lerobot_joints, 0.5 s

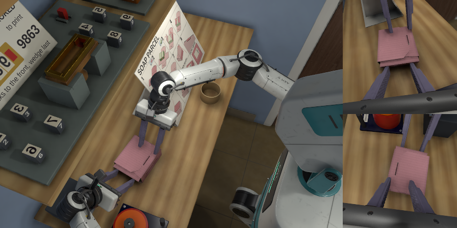R joints 95 18 -86 70 -73 76 -39, 550 17 61, 2 42 -91, 100 1 3, 50. L joints 84 38 -79 61 -57 81 -74, 578 152 34, -4 -67 -74, -100 7 0, 56. Torso joints 203. Base. Camera 262 387 980, 26 -48 -84, -89 -46 -1
{"right_j1.pos": 95.2, "right_j2.pos": 17.8, "right_j3.pos": -85.8, "right_j4.pos": 70.2, "right_j5.pos": -73.0, "right_j6.pos": 76.5, "right_j7.pos": -38.9, "right_grip.pos": 39, "left_j1.pos": 84.4, "left_j2.pos": 38.1, "left_j3.pos": -79.4, "left_j4.pos": 60.7, "left_j5.pos": -57.2, "left_j6.pos": 81.1, "left_j7.pos": -73.9, "left_grip.pos": 44, "t1.pos": 203.5, "forward.pos": 0.0, "left.pos": 0.0, "turn_left.pos": 0.0}

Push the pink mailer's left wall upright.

{"right_j1.pos": 94.4, "right_j2.pos": 16.9, "right_j3.pos": -86.3, "right_j4.pos": 68.5, "right_j5.pos": -72.6, "right_j6.pos": 77.5, "right_j7.pos": -39.5, "right_grip.pos": 39, "left_j1.pos": 84.5, "left_j2.pos": 36.7, "left_j3.pos": -79.6, "left_j4.pos": 61.5, "left_j5.pos": -57.7, "left_j6.pos": 79.9, "left_j7.pos": -71.9, "left_grip.pos": 44, "t1.pos": 202.8, "forward.pos": 0.0, "left.pos": 0.0, "turn_left.pos": 0.0}
